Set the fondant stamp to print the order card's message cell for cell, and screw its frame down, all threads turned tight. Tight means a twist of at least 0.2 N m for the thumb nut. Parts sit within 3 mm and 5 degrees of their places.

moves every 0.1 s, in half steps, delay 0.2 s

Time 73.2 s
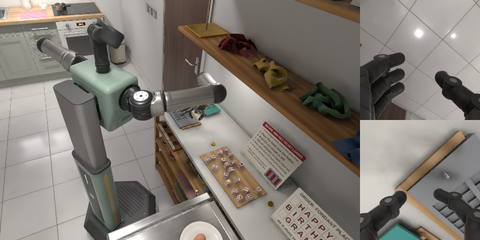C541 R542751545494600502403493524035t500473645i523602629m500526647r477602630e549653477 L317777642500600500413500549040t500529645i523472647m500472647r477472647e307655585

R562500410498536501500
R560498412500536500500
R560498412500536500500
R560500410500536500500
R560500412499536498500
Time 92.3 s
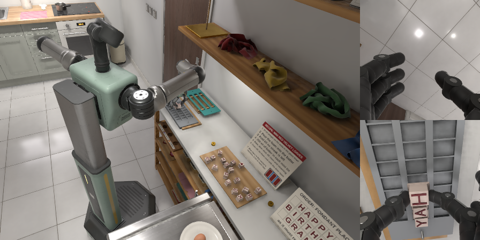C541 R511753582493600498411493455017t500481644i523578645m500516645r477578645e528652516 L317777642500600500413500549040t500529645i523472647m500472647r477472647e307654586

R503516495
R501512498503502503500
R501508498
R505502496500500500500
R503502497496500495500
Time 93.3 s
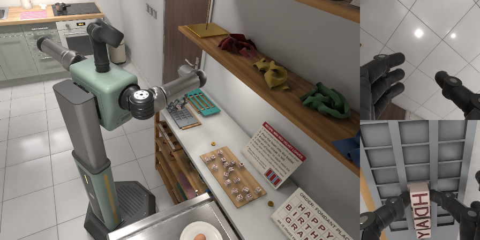C541 R512758582494600500411494455019t500481643i523578645m500517646r477578645e530656514 L317777641500600500413500549040t500529645i523472647m500472647r477472647e307654586

R501496496t500499500
R501492496t500497500m500502500
Rt500496500m500502500
hold
Ri500509495m500503500r500509495
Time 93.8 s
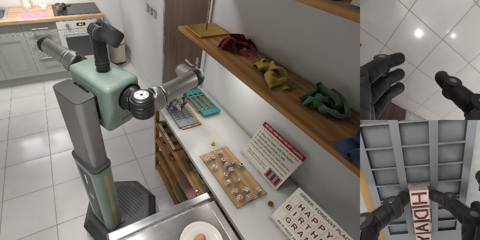C541 R512758582498600498411497455024t500478644i523578645m500519645r477578645e527656517 L317777641500600500413500549040t500529645i523472647m500472647r477472647e307654586

Rt500499501i500514492m500503501r500517491
Rt500499501i500517489m500503501r500515491
R501490496i500513491r500513492
R501482498i500511492r500510492
R499474498m500501500
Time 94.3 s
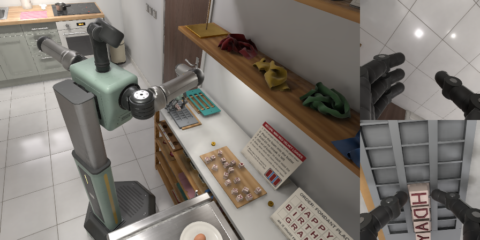C541 R512758582498600497411497455031t500475644i523592637m500523646r477593637e527656517 L317777642500600500413500549040t500529645i523472647m500472647r477472647e307654586

R500470494500502500500t500498500i500506496m500503500r500504496
R510474476500514500500r500504496
R522482454500530500500r500504496
R534490430500546500500e551496438
R545494408501560502500i500502498e560496417
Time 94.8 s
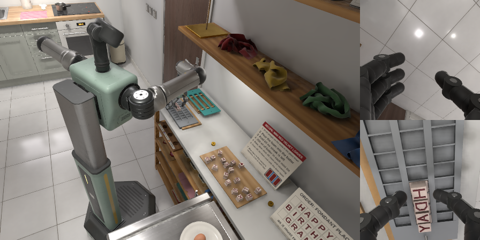C541 R513752579498600498408497462035t500473645i523602630m500526646r477598633e529652514 L317777642500600500413500549040t500529645i523472647m500472647r477472647e307654586

R548496399499568502500e554488412
R548498399499570502500e549492407
R548500397500570500500r500504496e544502400
R550500397500572500500e538506393
R552498398499572502500
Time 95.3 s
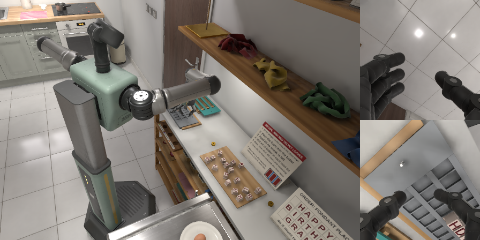C541 R525751554496600500402496519036t500472645i523601631m500526646r477598633e544650492 L317777641500600500413500549040t500529645i523472647m500472647r477472647e307654585

R554498397499572502500
R555498401500570500500r500504496
R557500401500570500500
R559500406500568500500
R565500407500570500500e493502402
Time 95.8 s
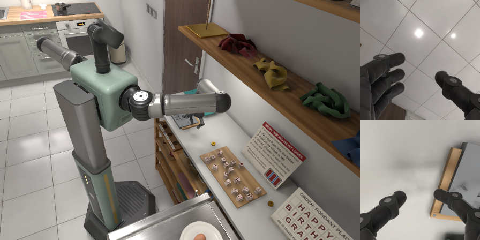C541 R539751528497600503436496576036t500472645i523601631m500526646r477597634e552653460 L317777641500600500413500549040t500529645i523472647m500472647r477472647e307655585

R566498411500570500500
R572498409500570500500r500504496
R572502409500570500500
R571500411500570500500
R571498411500570500500
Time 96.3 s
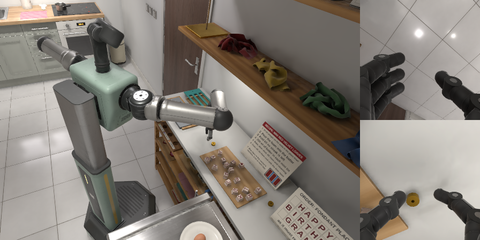C541 R559751501499600505503495600036t500472645i523601631m500526646r477597634e548656429 L317777641500600500413500549040t500529645i523472647m500472647r477472647e307655586

R569498412500570500500r500504497
R566500411500570500500
R563500407499568498500
R561498406499568498500r500504496
R556498405500568500500
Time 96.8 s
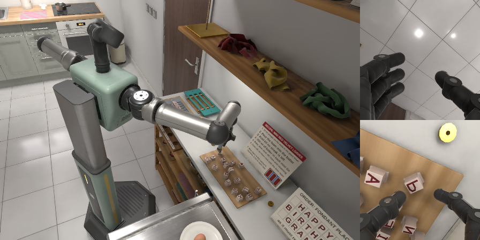C541 R577751480502600504560495580036t500472645i523601631m500526646r477599633e543658416 L317777641500600500413500549040t500529645i523472647m500472647r477472647e307655586

R552500404500570500500r500504497
R549500403499570498500
R544500398499570498500
R538498398499568498500r500501499
R530498392499570498500
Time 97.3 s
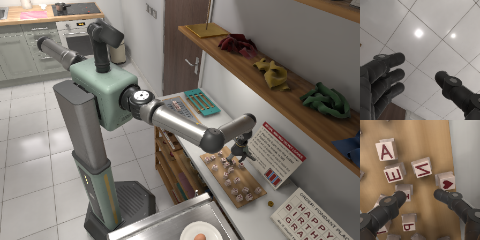C541 R592751454505600502596495526036t500472645i523601631m500526646r477602630e537660406 L317777641500600500413500549040t500529645i523472647m500472647r477472647e307655586

R521500392500568500500
R513500399500564500500e481506478
R509502408498558499500e482508482
R504508434498542499500e489508491
R502514462500524500500
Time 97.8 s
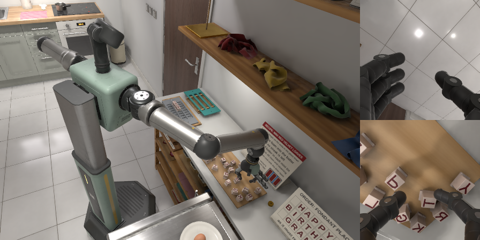C541 R599752426505600498593495464036t500472645i523601631m500526646r477602629e531660399 L317777641500600500413500549040t500529645i523472647m500472647r477472647e307655586

R501510481500512500500
hold
hold
hold
hold
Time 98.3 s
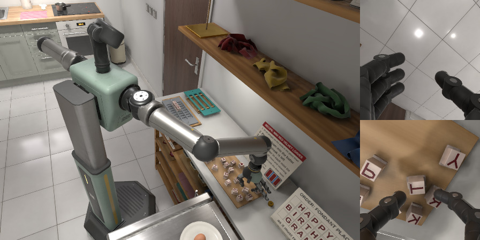C541 R600754419505600497585494448036t500472645i523601631m500526646r477602629e530661397 L317777641500600500413500549040t500529645i523472647m500472647r477472647e307655586

hold
R498500501
R496500501
hold
hold
hold
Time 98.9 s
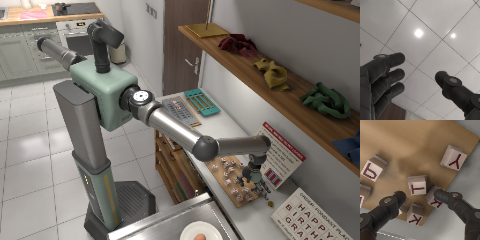C541 R599754419505600497586494449036t500472645i523601631m500526646r477602629e530661397 L317777641500600500413500549040t500529645i523472647m500472647r477472647e307655586

R500510500i500502498
R499522502t500505499i500501499m500492498r500499501
R498524501t500501500i500502498m500499500r500500499
R499520498t500502500i500502498m500497500r500499500
R499514498t500510498i500499500m500487497r500497503
R498508501t500502501i500502498m500499501r500501499
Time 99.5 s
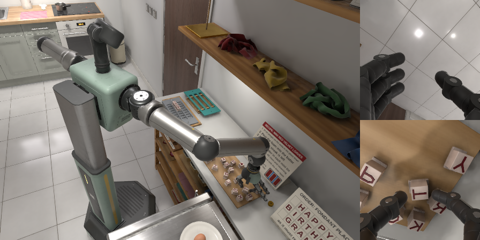C541 R599758419505600497586494449030t500474644i523600631m500522645r477602630e531662398 L317777641500600500413500549040t500529645i523472647m500472647r477472647e307655586

Rt500504501m500497501
Rt500503499m500496499
R499500498t500514495i500501499m500479492r500499501
R499498498t500522490i500497502m500467483r500497502
R499488498t500523490i500494505m500467483r500495504
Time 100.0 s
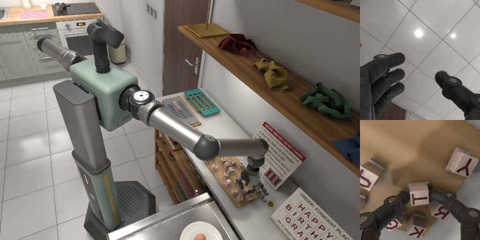C541 R599760420505600497586494449022t500478645i523599632m500518646r477599632e531662399 L317777641500600500413500549040t500529645i523472647m500472647r477472647e307655586

R498478499i500494504r500494504
R498468499i500496503r500496503
R499462502500498500500m500469484r500498502
R498462521500486500500t500521491i500496503m500470484
R495468547500470500500i500498501m500470485
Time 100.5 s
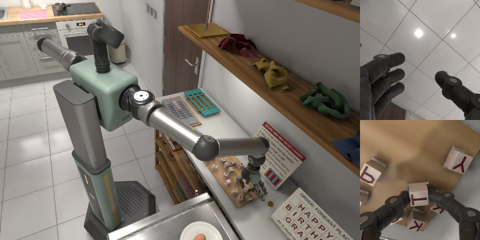C541 R599756419505600497586494449017t500480644i523591638m500516645r477590640e530661398 L317777641500600500413500549040t500529645i523472647m500472647r477472647e307655586

R492480575500450500500r500499501
R487492595500436500500t500520491m500471485r500497502
R481498601500432500500
R476498600500432500500t500520492r500499500
R468498599500430500500m500471486
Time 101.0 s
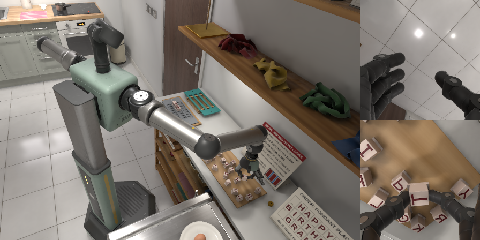C541 R597750435506600499598494481017t500481644i523585642m500516645r477589640e532660400 L317777641500600500413500549040t500529645i523472647m500472647r477472647e307655586

R460500594500430500500r500499500
R456498594502430499500r500496502
R452498595502430501500t500519492i500504497m500472486r500494503
R450500593501430502500
R450500593500430500500t500518492r500496502e527490544 Le499500498
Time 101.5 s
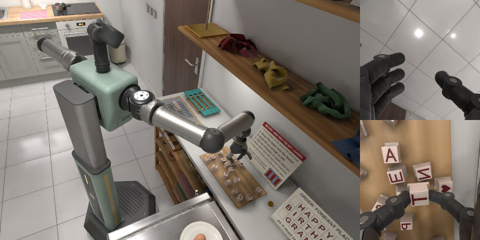C541 R588749462506600502589494545017t500481644i523584643m500516646r477586641e538660407 L317777641500600500413500549040t500529645i523472647m500472647r477472647e307655586

R449498591500432500500r500496502e524486547
R449496591500432500500
R450498593501430502500
R452500595502432501500
R454500594502430501500
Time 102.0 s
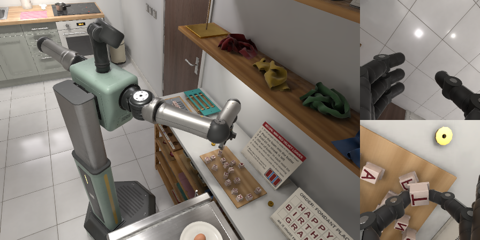C541 R574749487503600505542495591018t500481644i523584643m500516646r477579645e545657419 L317777641500600500413500549040t500529645i523472647m500472647r477472647e307655586

R453500592500430500500
R453498592500432500500e519488590
R452498595500432500500e515486598
R451498593502432499500e510488593
R449500591502432499500e504490595
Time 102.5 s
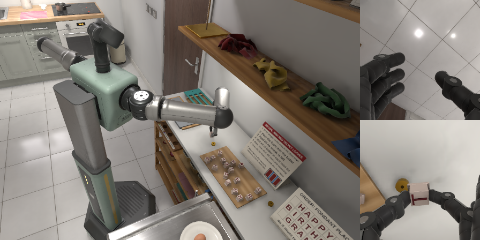C541 R561750513498600505477495597018t500481644i523583643m500516646r477578645e551656441 L317777641500600500413500549040t500529645i523472647m500472647r477472647e307655586

R448500589501432502500
R446498588500430500500
R442496587502430499500
R439498584502430499500
R435500579500432500500
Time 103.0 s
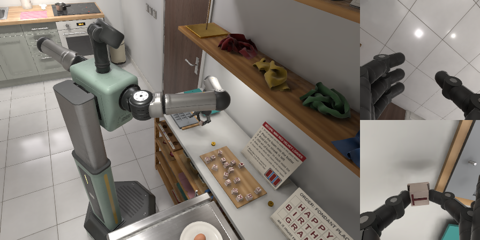C541 R547749539495600502422495563018t500481644i523583643m500516646r477578645e551653467 L317777642500600500413500549040t500529645i523472647m500472647r477472647e307655585

R431500578500432500500e466488599
R428498577502430499500e454482602
R428498577502430499500e447488600
R432500569500436500500
R438500561500442500500
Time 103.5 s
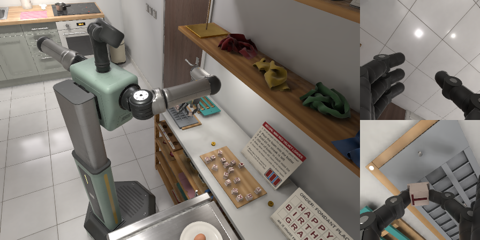C541 R529750561494600499400494502018t500481644i523583643m500516646r477578645e543650494 L317777642500600500413500549040t500529645i523472647m500472647r477472647e307655585

R454504542502456499500
R470508525502472499500
R488508510502488499500
R498502501
hold
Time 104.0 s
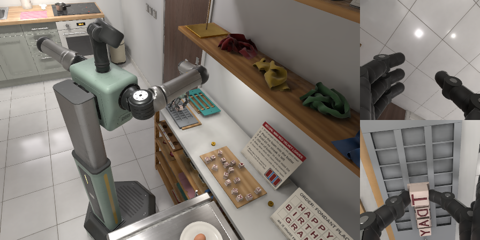C541 R515751576496600496410494456018t500481644i523583643m500516646r477578645e531649512 L317777642500600500413500549040t500529645i523472647m500472647r477472647e307655585

hold
R499498498500500500500
hold
R501502496503500503500
R502510491507500510500
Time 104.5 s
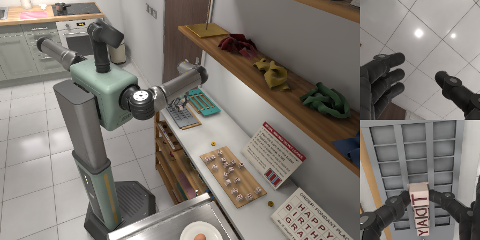C541 R514751577496600496411494455018t500481644i523583643m500516646r477578645e531650512 L317777642500600500413500549040t500529645i523472647m500472647r477472647e307655585

R506516490509500516500
R506518492511500518500
R505518495508500514500
R501516496504500507500
R499512498
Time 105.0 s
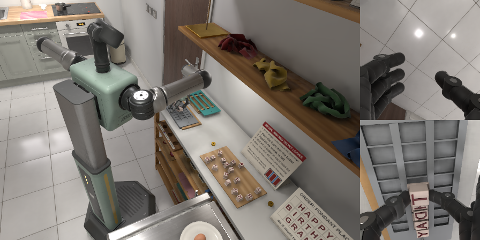C541 R515755576486599502412488455018t500481644i523583643m500516646r477578645e536653506 L317777641500600500413500549040t500529645i523472647m500472647r477472647e307655585

R503504497
R505502496499500498500
R501502498496500493500
R498506499492500488500t500509497i500503498m500485495
R494508502491500482500t500499500i500501500m500499500
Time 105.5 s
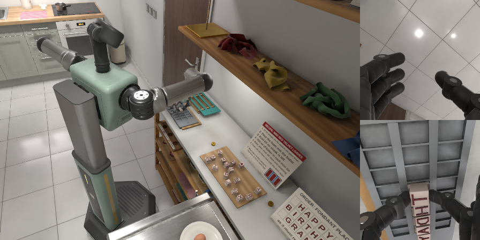C541 R515758576483598503412486454018t500481644i523583643m500516646r477578645e537656505 L317777642500600500413500549040t500529645i523472647m500472647r477472647e307655585

R494506502491500484500m500501500
R496500499495500491500t500499500
R499498496t500499500
R501494496t500499500m500501500r500502499
R501494496t500496500i500503498m500505500r500504498
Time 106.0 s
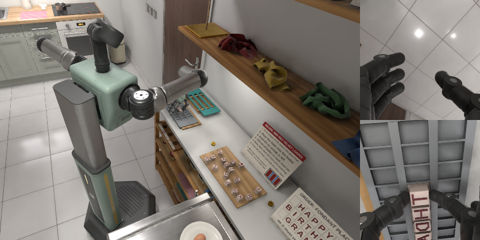C541 R514759576495600497411494455022t500479644i523584643m500518646r477578645e531655512 L317777642500600500413500549040t500529645i523472647m500472647r477472647e307655585

Rt500495500m500506500
Rt500497500i500506497m500504500r500507496
R499498498i500510493r500513492
Ri500510493m500501500r500513492
Ri500506496r500514490
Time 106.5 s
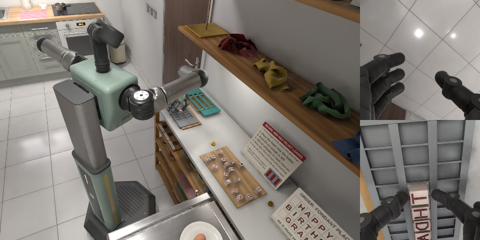C541 R514758576495600497411494455031t500475644i523587641m500523646r477582643e531654512 L317777642500600500413500549040t500529645i523472647m500472647r477472647e307655585

Ri500510492r500510492
R501498496t500499500r500507494
R503498495t500499501r500505496
R501498496
hold
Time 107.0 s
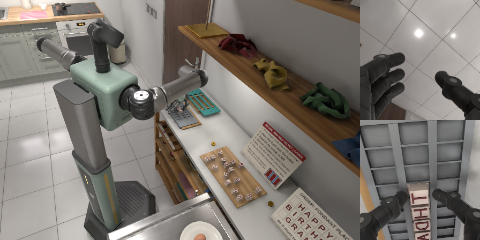C541 R514758576495600497411494455032t500475644i523600632m500524646r477600631e531654512 L317777642500600500413500549040t500529645i523472647m500472647r477472647e307655585

Ri500501499
hold
R501492498
R501482498
R499474496i500502498
R500470492t500499500m500502501
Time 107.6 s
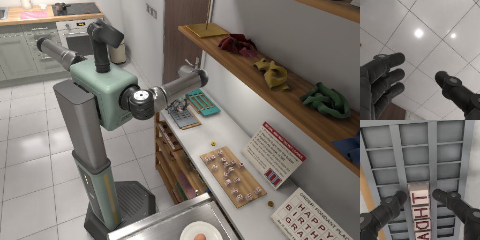C541 R515757576495600497411494455033t500474645i523601630m500524646r477603629e532654512 L317777642500600500413500549040t500529645i523472647m500472647r477472647e307655585

R508474477
R520480459m500502500
R533490432e537484446
R542494413500502500500e544486429
R546498404e545492418
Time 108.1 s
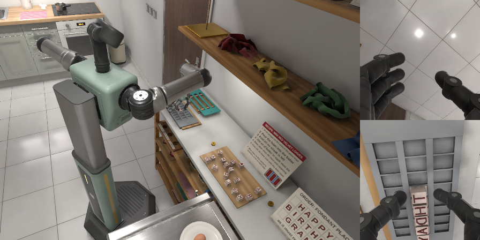C541 R517751570495600497411494455035t500473645i523601631m500526647r477603629e535650507 L317777642500600500413500549040t500529645i523472647m500472647r477472647e307655585

R547500401e539492416
R547498403500502500500
R547498403
R550498405500502500500
R552500404
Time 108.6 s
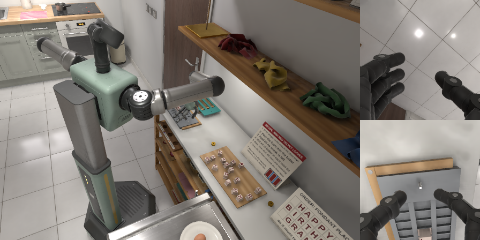C541 R530751544495600497410494457036t500473645i523601631m500526646r477603629e547647483 L317777641500600500413500549040t500529645i523472647m500472647r477472647e307655585

R554500406498502501500e511500416
R559498406e506498413
R562500412500502500500e501500416
R566500411
R567498412499502498500
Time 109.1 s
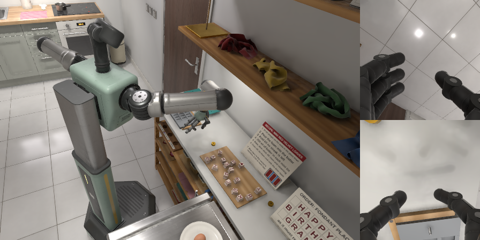C541 R545751519494600497410494458036t500473645i523601631m500526646r477603629e552647457 L317777642500600500413500549040t500529645i523472647m500472647r477472647e307655586

R569500414
R570500416500502500500
R569500414500504500500
R567500414e486504450
R565500415
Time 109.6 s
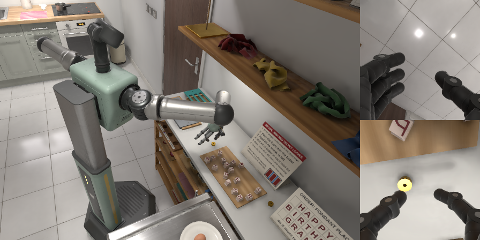C541 R564751497494600498409493460036t500473645i523601631m500526646r477603629e550650435 L317777641500600500413500549040t500529645i523472647m500472647r477472647e307655586

R563498414499502498500
R562498410
R559498408
R557500407500502500500
R554500406
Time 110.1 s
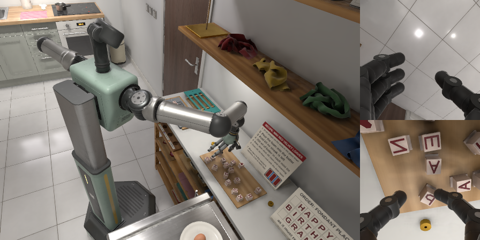C541 R581751474494600498408494461036t500473645i523601631m500526646r477603629e545653421 L317777641500600500413500549040t500529645i523472647m500472647r477472647e307655586

R552500404498502499500
R547500401498504499500
R543500403
R538498398499502498500
R531498396
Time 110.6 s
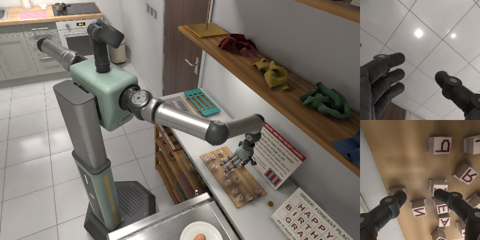C541 R596751448494600498407493463036t500473645i523601631m500526646r477603629e542656414 L317777641500600500413500549040t500529645i523472647m500472647r477472647e307655586

R520500395499502498500
R512500395
R503500401498502501500
R498504411498502501500
R497510438
